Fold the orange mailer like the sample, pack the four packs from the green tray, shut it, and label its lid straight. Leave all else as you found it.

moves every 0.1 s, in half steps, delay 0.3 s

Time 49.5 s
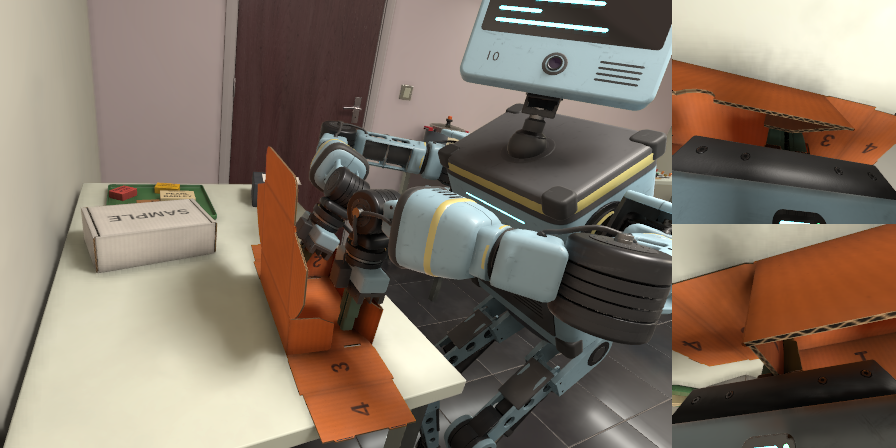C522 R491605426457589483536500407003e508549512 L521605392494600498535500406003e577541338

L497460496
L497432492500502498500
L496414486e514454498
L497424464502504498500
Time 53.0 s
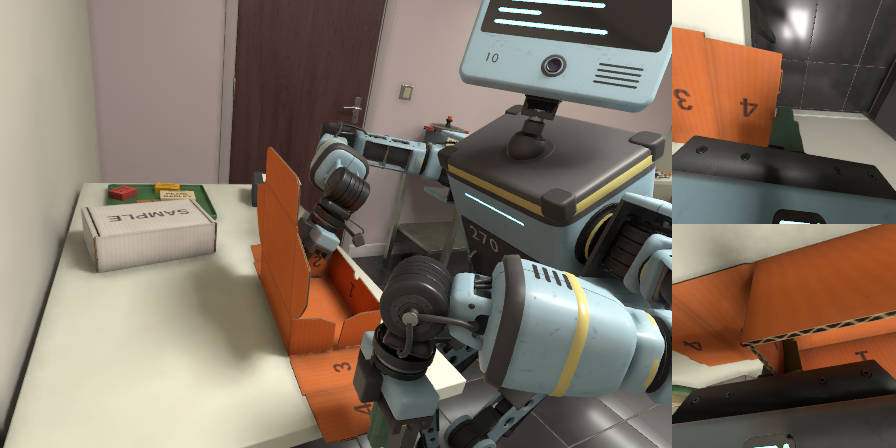C522 R491605426457589483536500407003e508549512 L529608338500600500528500404000e603546318

L492478515492492533500
L490470519494486533500
L489464524509484525500e529490490
L488464530524486515500e521494493
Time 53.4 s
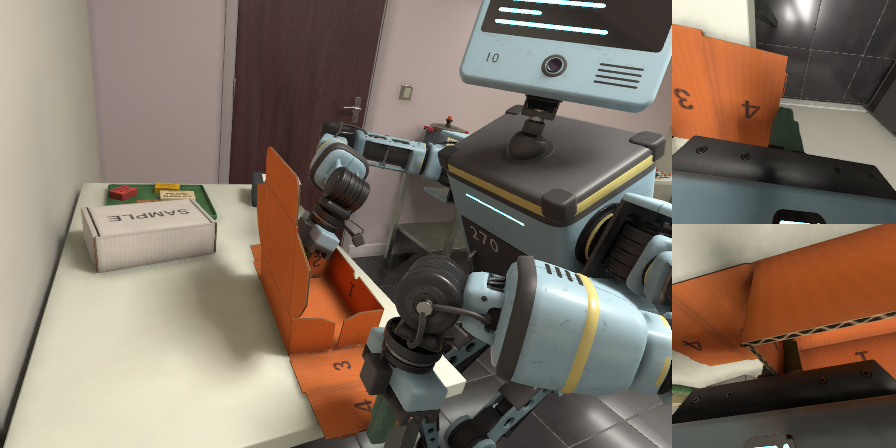C522 R491605426457589483536500407003e508549512 L529608339490599495531499405000e606547316

L483466539535492504500e502494500
L478470551538502495500
L472480566533510488500
L471498568526514484500
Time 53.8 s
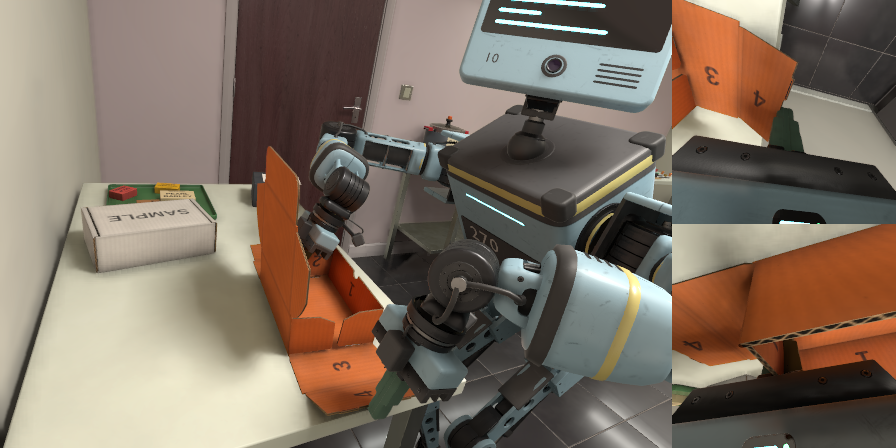C522 R491605426457589484536500407003e508549512 L528599343474596500543511410000e613545314

L479518541520514485500
L493540509515514488500
L499554496507508493500
L498554498504502497500
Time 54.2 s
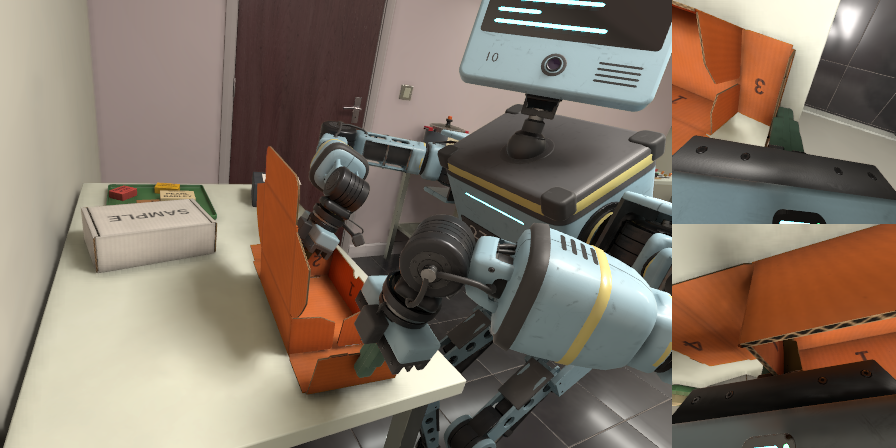C522 R491605427457589484536500407003e508549512 L523595356484596522538527411000e606545317

L495520505508500503500
L493480509517500508540
L492456515526500511540e517496492
L489452522530500512540
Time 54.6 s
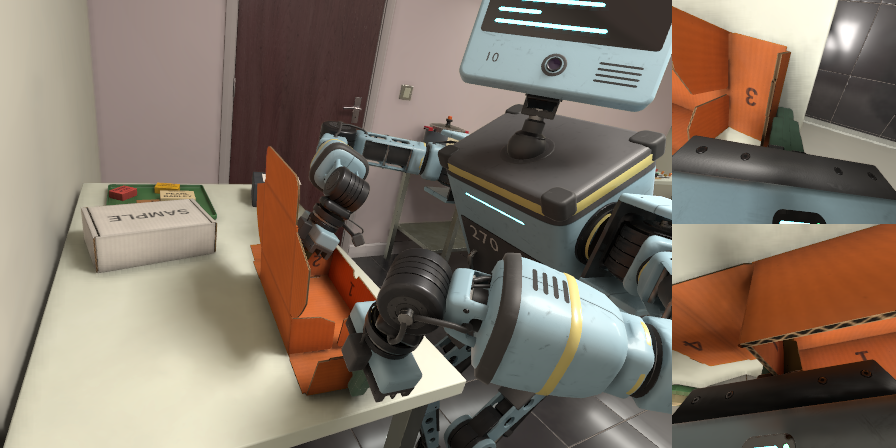C522 R491605427457589484536500407003e508549512 L523605356489595529535531411000e603550318

L484456534528502511540
L483470541525502509529
L480484545521500507500
L480492547515500506500
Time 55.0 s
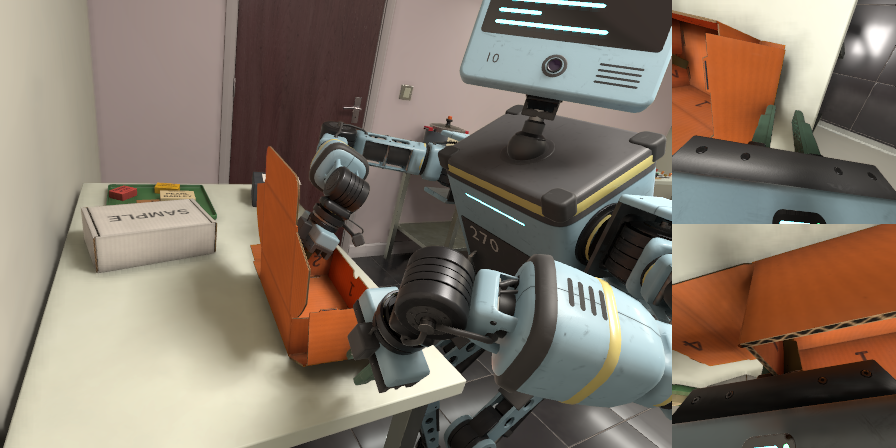C522 R491605426457589484536500407003e508549513 L522595358482587546532549419032e606551316

L477488553
L475486558502500502500e470488514
L477490553
L479500543
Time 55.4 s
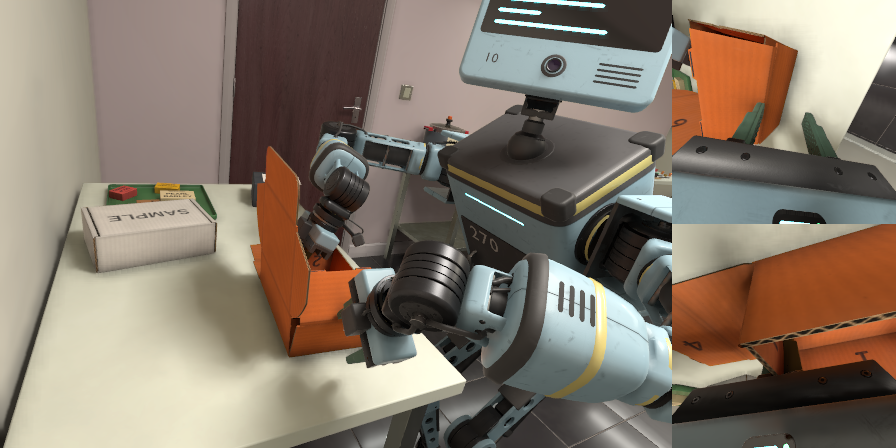C522 R491605426457589484536500407003e508549512 L518591368477579557529561426054e605553317

L486514528496500501500
L491526509488500504500
L494528501479498507500
L496526499471498510496
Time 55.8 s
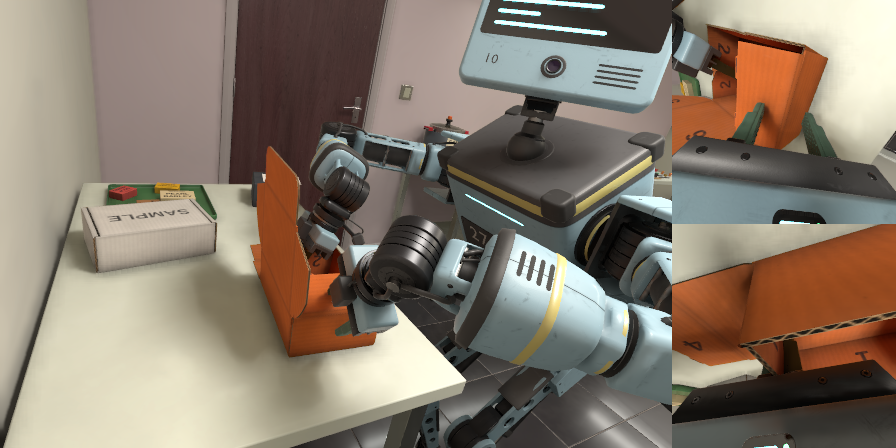C522 R491605426457589484536500407003e508549512 L514589379477579557528561426054e599551320

L496524497467498510500
L495522493465496511491
L493520493465494511500e489468509
L493520491465492511494
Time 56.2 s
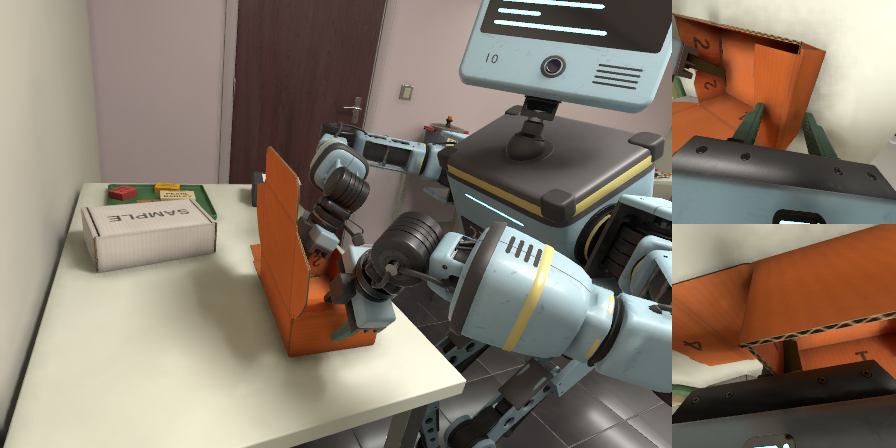C522 R491605426457589484536500407003e508549512 L513593380472585545526552419054e597550321

L493518491465492513500
L494520489465490513491
L494518489467488512500
L492516489467488512489
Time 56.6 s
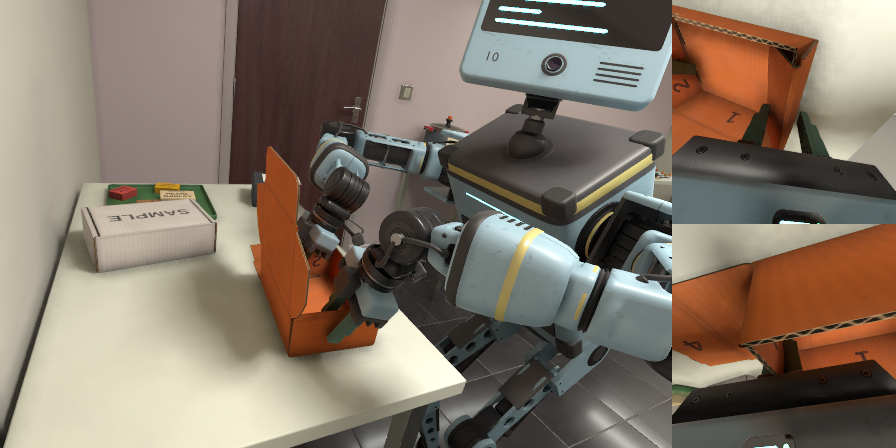C522 R491605426457589484536500407003e508549512 L512598379462591518526529408039e595544323

L494518487467486510500
L494518483471486510493
L496522486481492509500
L496528488491496505500
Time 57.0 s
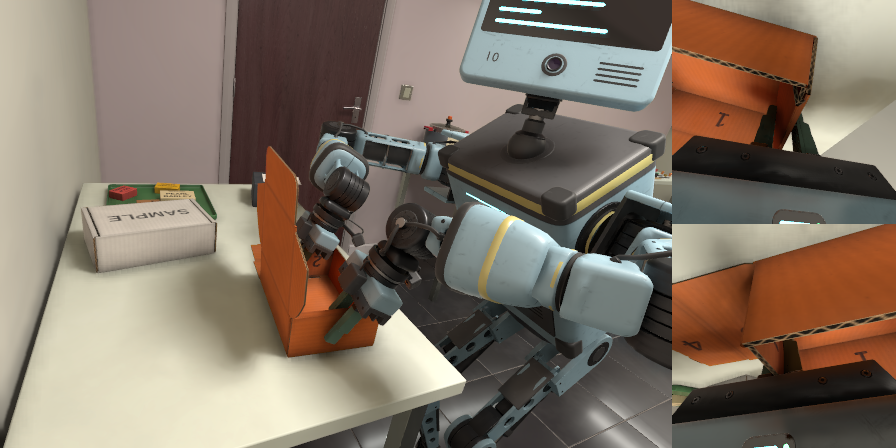C522 R491605426457589483536500407003e508549512 L512600378453588496531512406022e591541326

L499526490496498503500e498506500
L499526490498498500485
hold
L499524494
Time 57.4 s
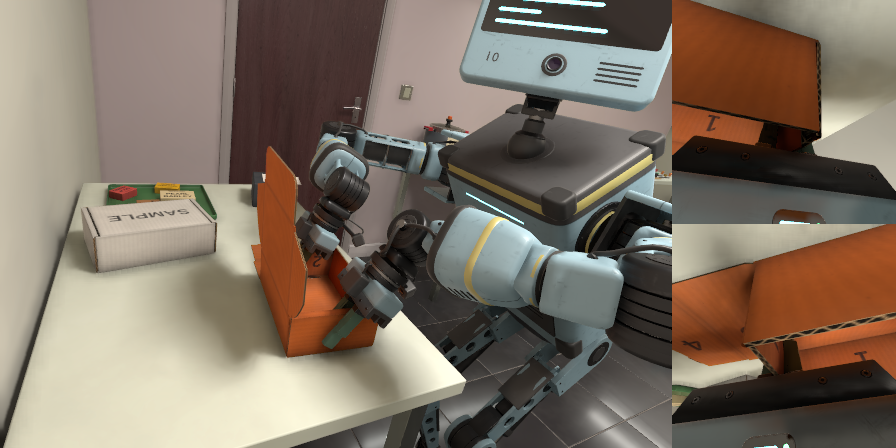C522 R491605426457589483536500407003e508549512 L511602376446582480536501407015e588541328

L499524494498500500500
hold
L499526494
L499528494
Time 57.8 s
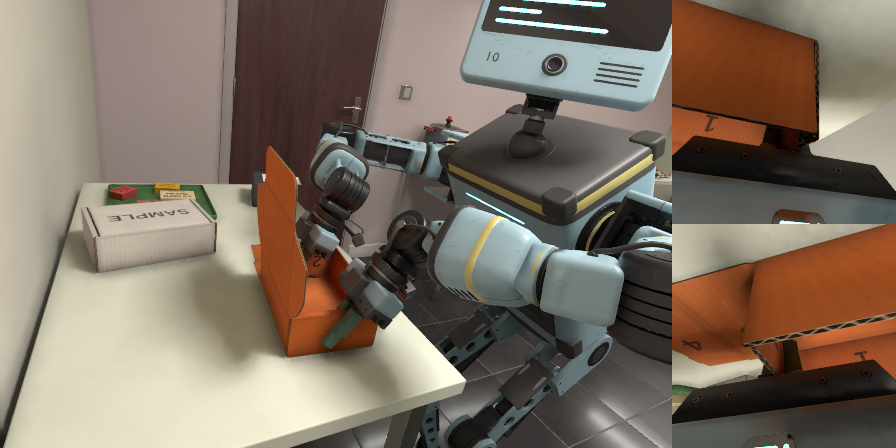C522 R491605426457589484536500407003e508549512 L511602376447582480536501407009e588540329

hold
hold
L499534494498498502506
L499540494
L499544494
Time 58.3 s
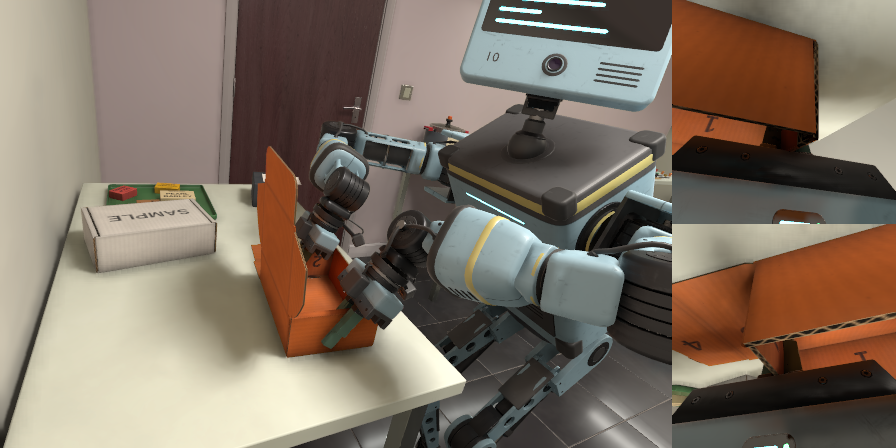C522 R491605426457589484536500407003e508549512 L511602376447582480536500407009e588540329

L499546494498500500500
L499544494498500500506
hold
hold
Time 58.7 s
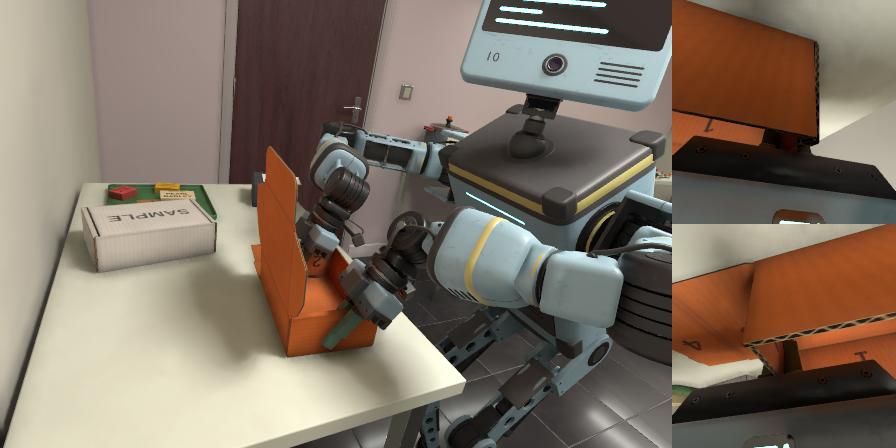C522 R491605426457589484536500407003e508549512 L511603376447582480537501407010e587541329

hold
hold
hold
R496504499
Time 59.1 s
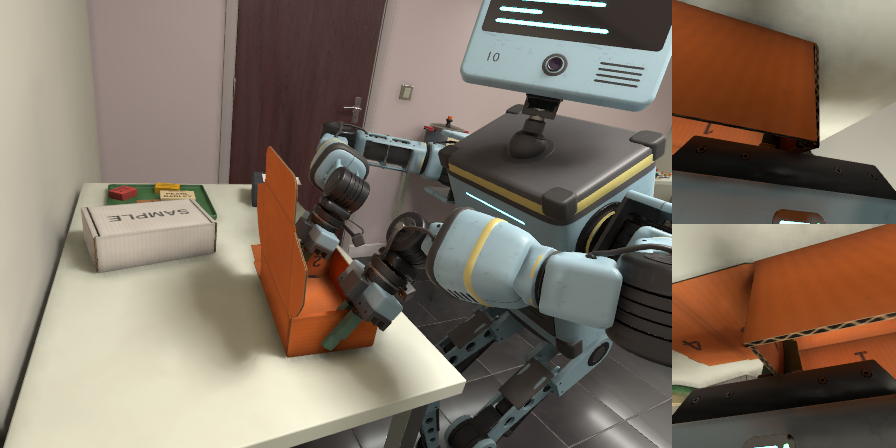C522 R491605426457589484536500407003e508549512 L511603376447583480536501407010e587541329

hold
hold
hold
hold
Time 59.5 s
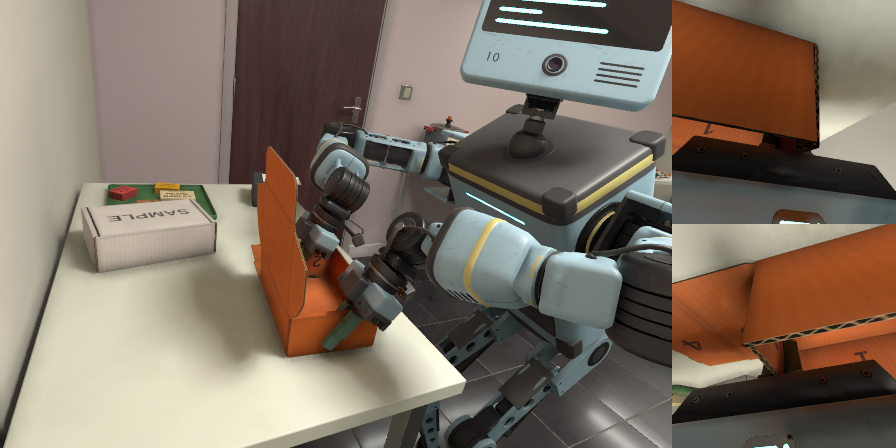C522 R491605426457589484536500407003e508549512 L511603376447583480536501407010e587541329

hold
hold
hold
R496502499500500500510
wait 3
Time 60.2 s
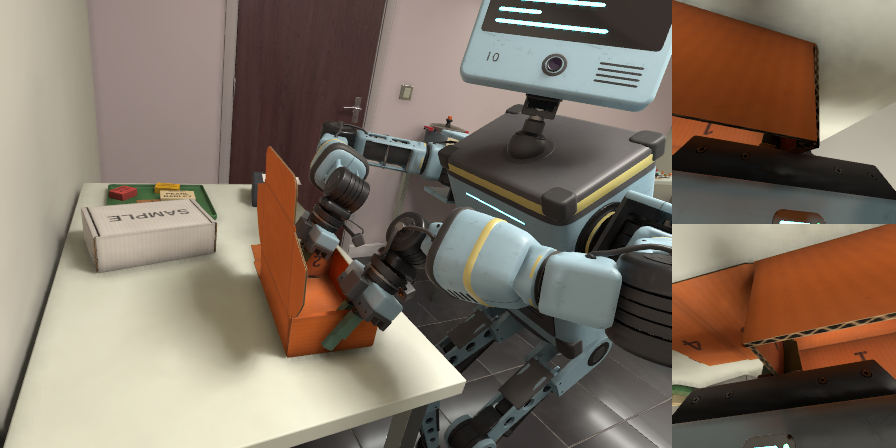C522 R491605426457589484536500407003e508549512 L511603376448583480536501407010e587541329

R500496498501500496500
R502470498504500487500
R504440499509500479500
R504420499511500474500
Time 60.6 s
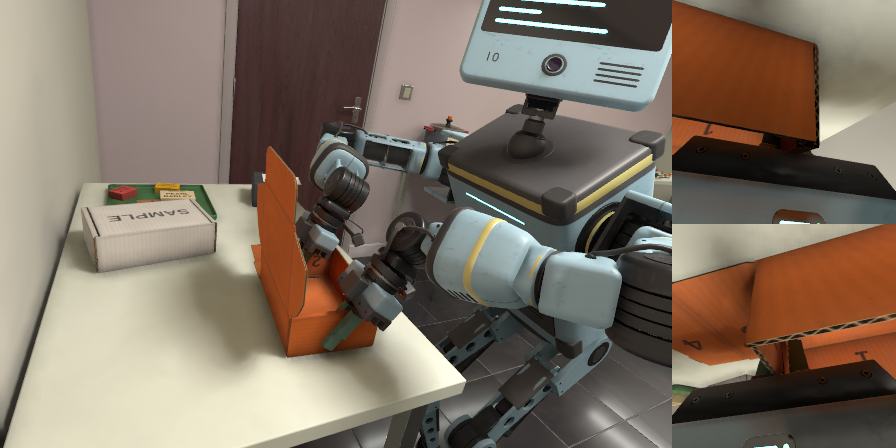C522 R491605426457589484536500407013e508549512 L511603376448583480536501407010e587541329

R501418504509500475487
R494436519506498483500
R487462538505498489500
R476486566505496489500
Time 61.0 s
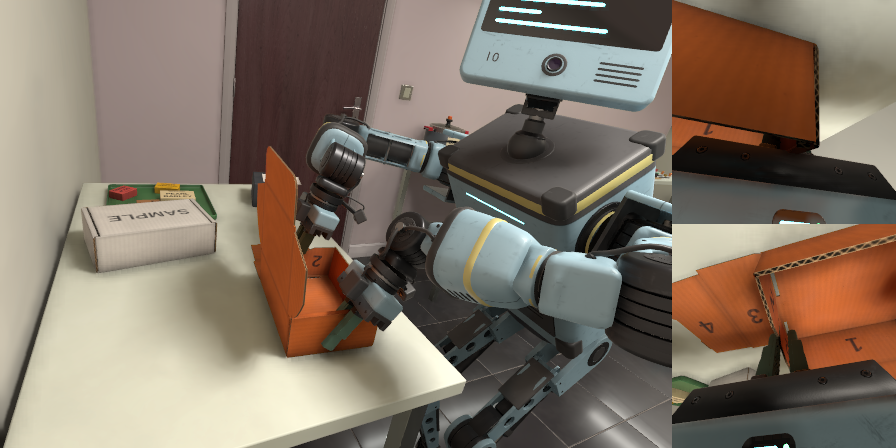C522 R492593427469594488536500407013e509543510 L511603376448583480536501407010e587541329

R467504587506496487500
R464514595506496487500
R466518595506496487500e510512573
R468522591506496487500e513508567
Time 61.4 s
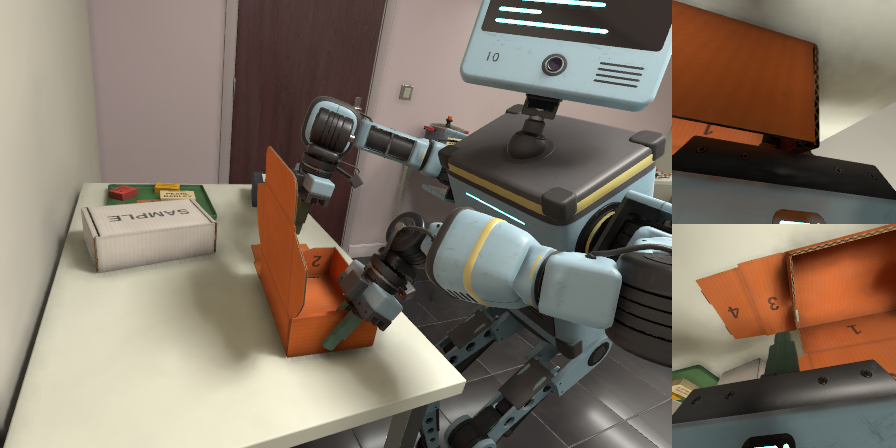C522 R490583436479598492537500407000e509539516 L511603376448583480536501407010e587541329

R467532585506494487500
R474558566506494487500
R483578543506496487500
R490574517505498491500
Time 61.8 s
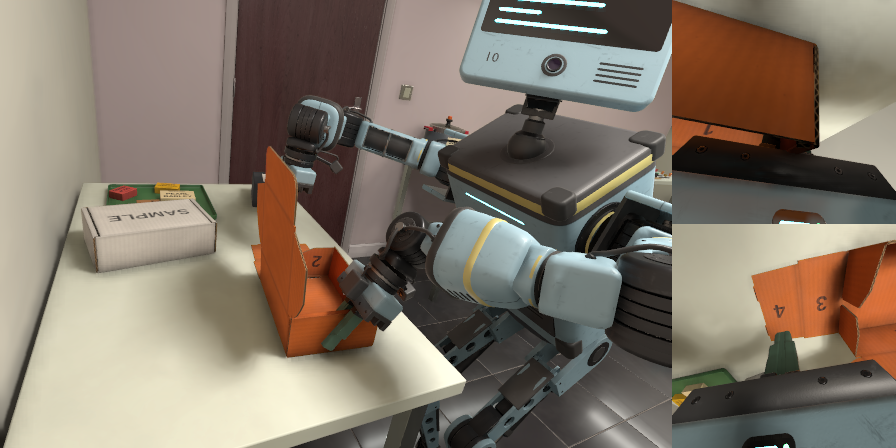C522 R483586457489599495540500409000e512542532 L511603376448583480536501407010e587541329

R494556503503498494500
R496530499
hold
hold
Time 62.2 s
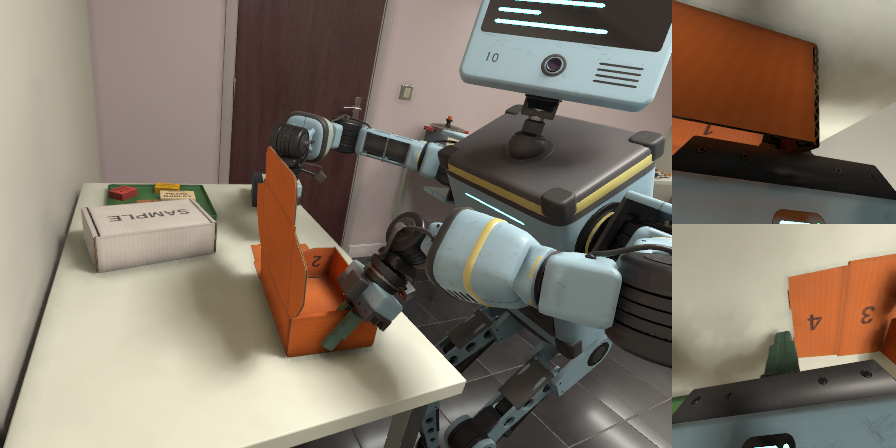C522 R479600468498600499544500410000e513548538 L511603376448583480536501407010e587541329

hold
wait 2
R494504497
hold
hold
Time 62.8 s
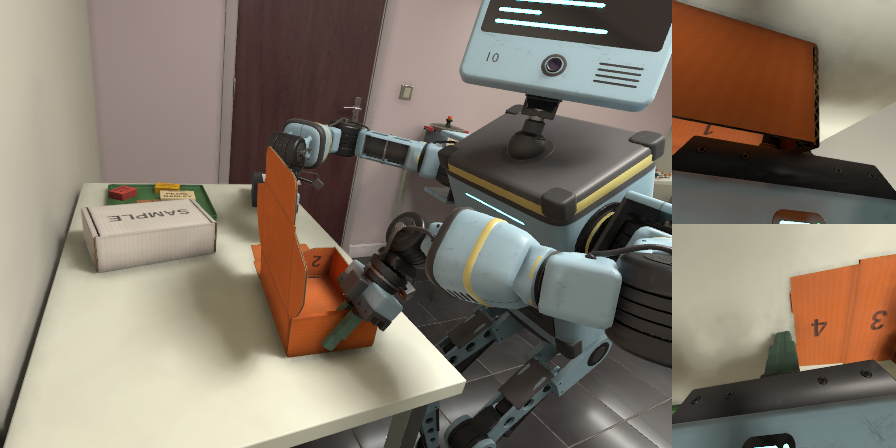C522 R479603468499600500544500410000e513550537 L511603376448583480536501407010e587541329

hold
R497520494
R499532490502502498500
R502524484
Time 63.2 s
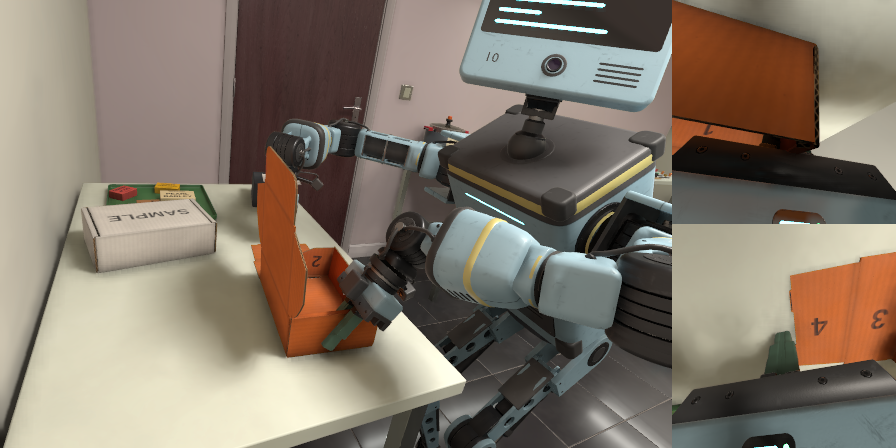C522 R479603468499600500544500410000e513550537 L511603376448583480536501407010e587541329

R503508479500500502500
R503502479494500513500 L497540494
R504494483487504524500
R506482481484508530500e512486533
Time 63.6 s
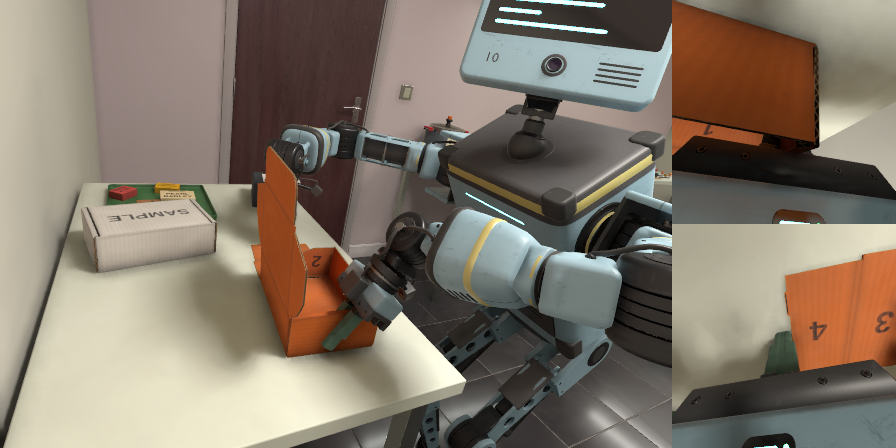C522 R479607466500600500543500410000e512552536 L511603376448583480536501407010e587541329

R505470479484512528500
R509466473475516511500
R512468468471516492500
R515468458473508479500
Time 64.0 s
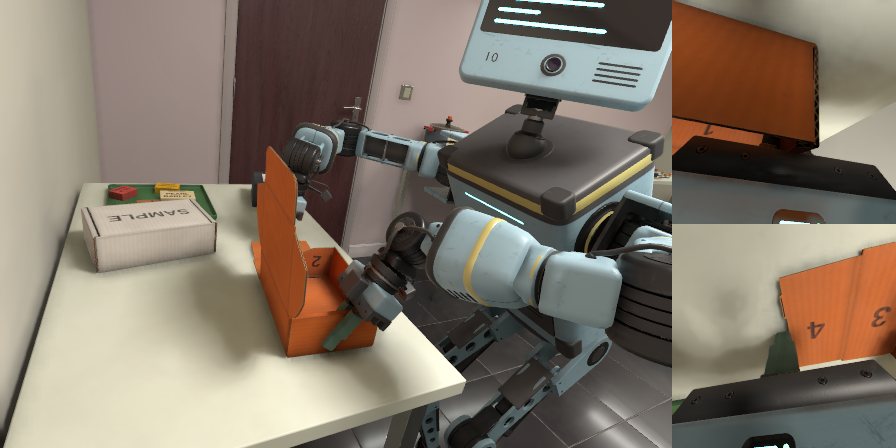C522 R479604465480598494537502407000e514550541 L511603376448583480536501407010e588541328

R519472445476498471500
R525484428484490468500
R525502428490486469500
R512520456495484474500
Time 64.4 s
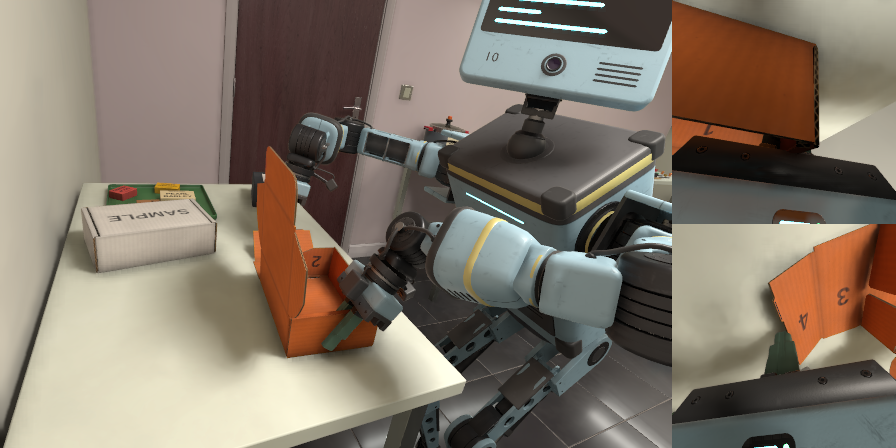C522 R481595460485597479528484405000e516549544 L511603376448583480536500407010e588541328

R500542488498486482500
R496556501499492490500
R496552501
R499520492491500495500
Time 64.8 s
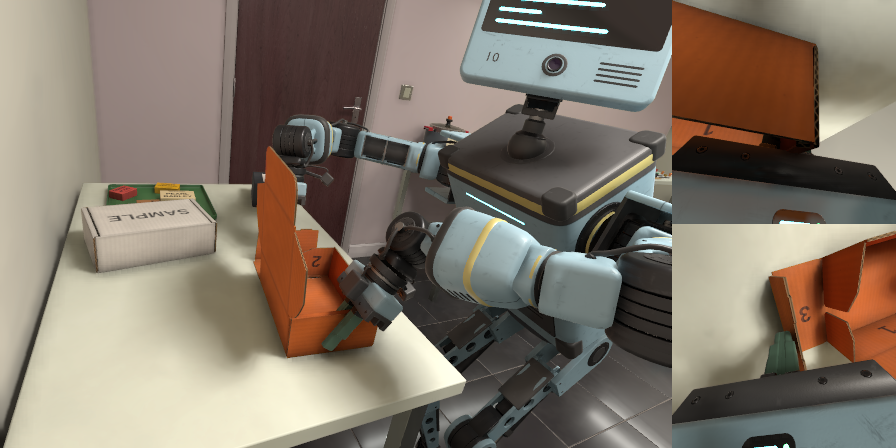C522 R486597449507596473533472410000e512551535 L511603376448583480536500407010e587541329

R502484486483500492540
R503458479475500491540e507496519
R507450473470500490540
R509456464470500490540
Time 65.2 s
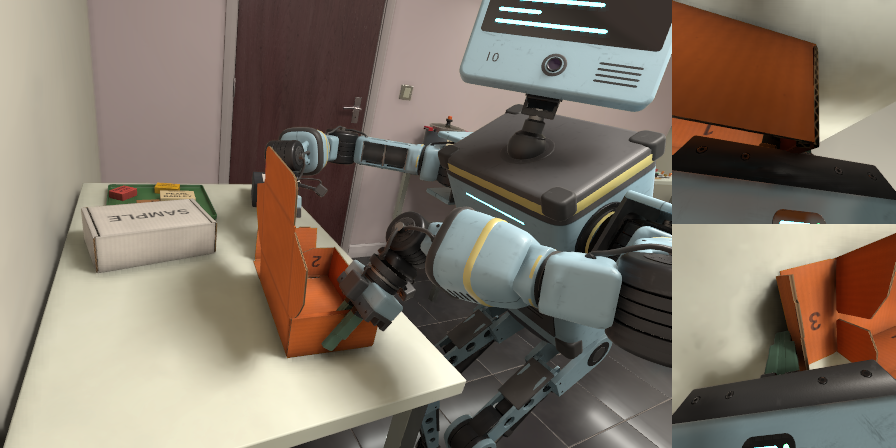C522 R486603449512594469533466412000e512556536 L511603376448583480536501407010e587541329

R511470458474500489529
R514484454481500490500
R516490450485500494500
R517490443
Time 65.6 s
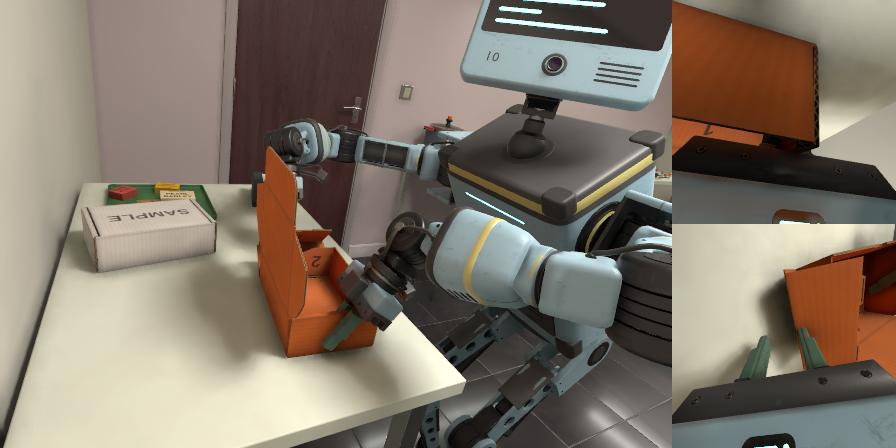C522 R488593444519585450530447421047e514556539 L511603376448583480536501407010e587541329

R518488439
R517490443
R514500454e492490471
R508516471503500504500
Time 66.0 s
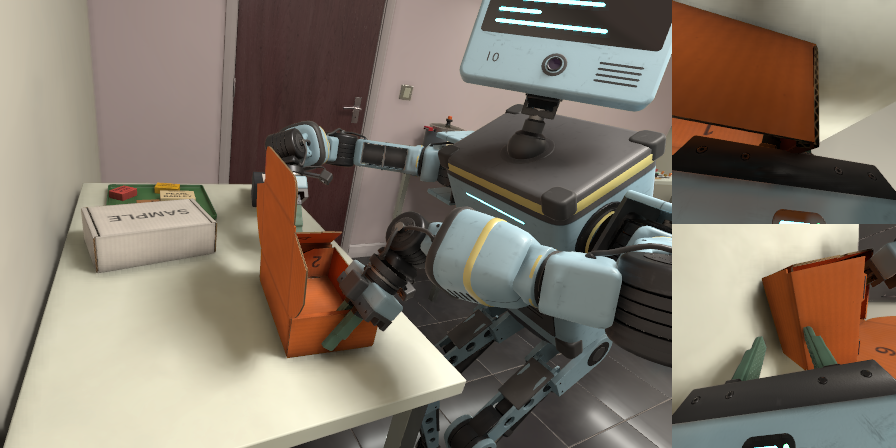C522 R491590435522579443528439426054e512558535 L511603376448583480536501407010e587541329

R500526486506500511500
R495528495511500519500
R494526497516502526496
R494524499518504530500
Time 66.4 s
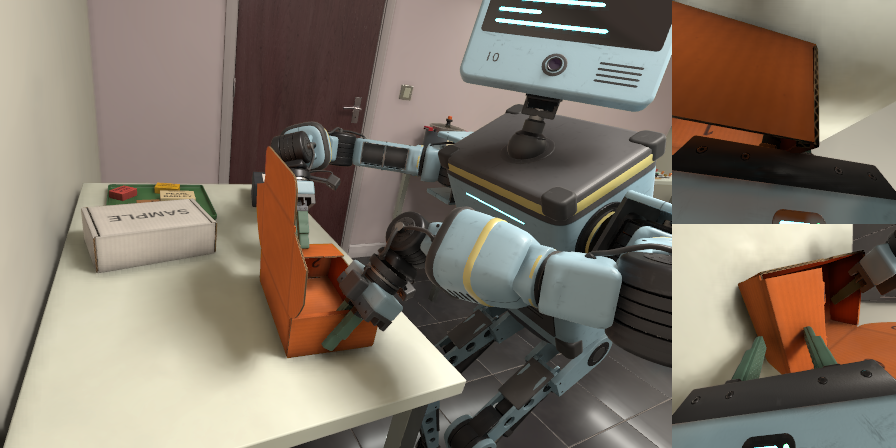C522 R495590425520580444530440425054e510556528 L511603376448583480536500407010e587541329

R492522499518504532495
R490522499518504532500
R488520502518506530493
R488520502518508532500
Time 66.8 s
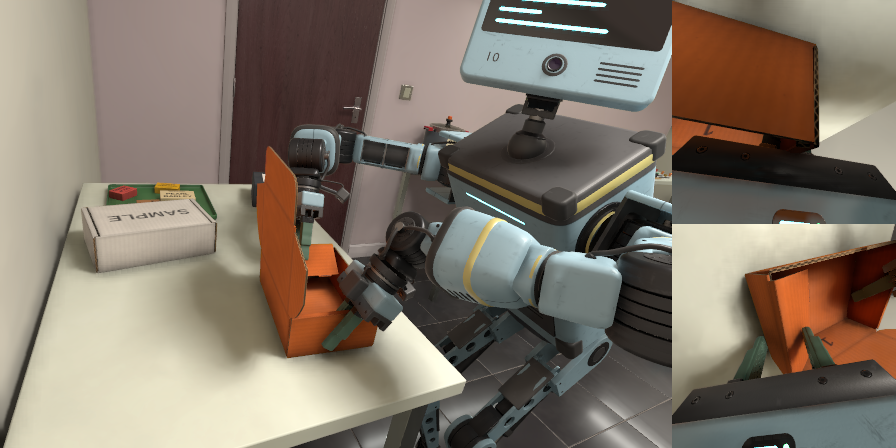C522 R495594425502588452539456419046e510553527 L511603376448583480536500407010e587541329

R488520502516510532492
R488518502516510530500
R486518504516512530488
R485520506516514530500
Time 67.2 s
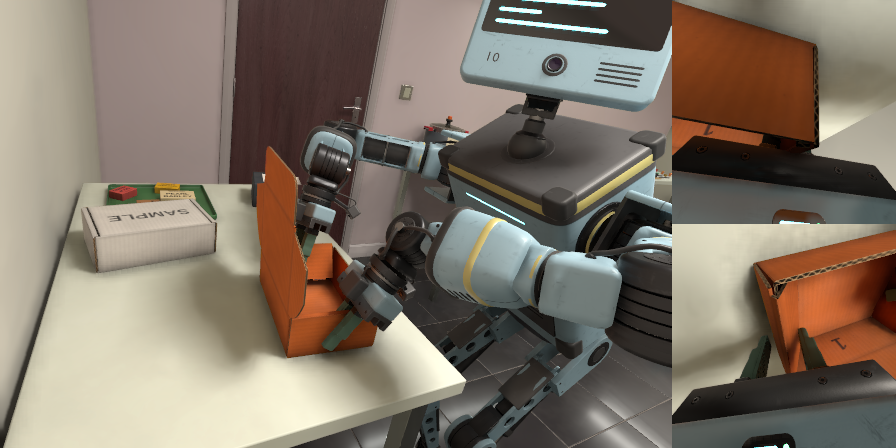C522 R493598425477591465543477413033e509549523 L511603376448583480536500407010e587541329

R481522509516514528493
R485524506511510519500
R489528506503504510500
R491526507501502504500e500504500
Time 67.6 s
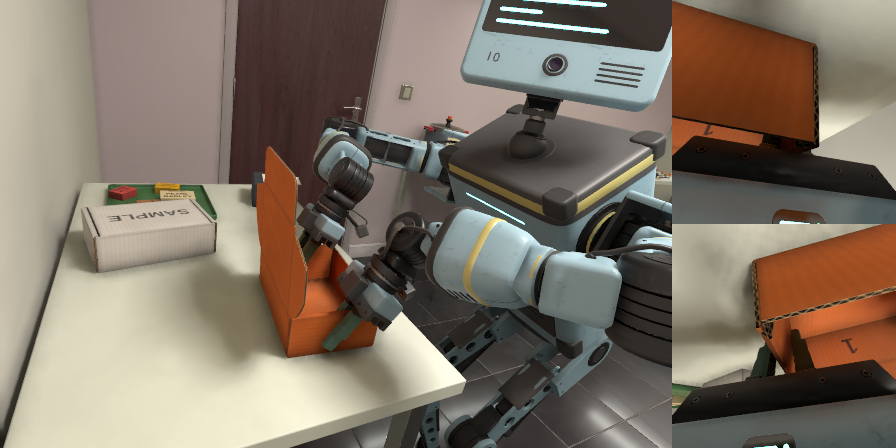C522 R492600426454586476538495408017e509547516 L511603376448583480536501407010e587541329

R493528507502500502485
R493526507502500502500
hold
hold
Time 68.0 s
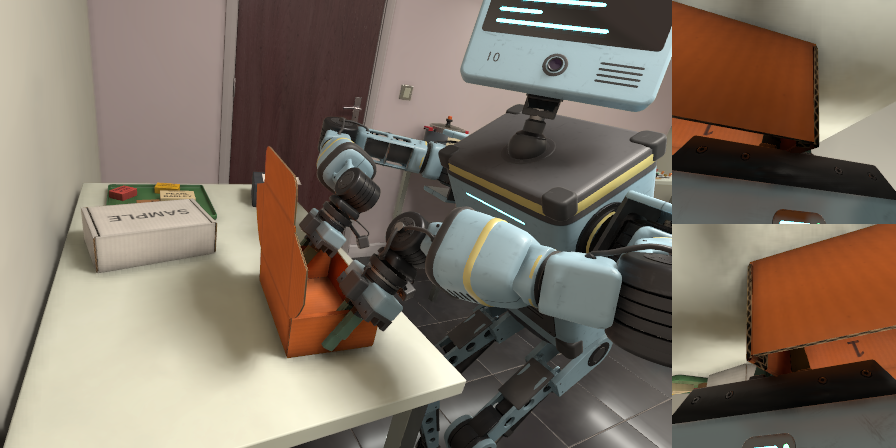C522 R491602426447582479535499406012e508546513 L511603376448583480537501407010e587541329

R495526505
R495528505
R495530505
hold
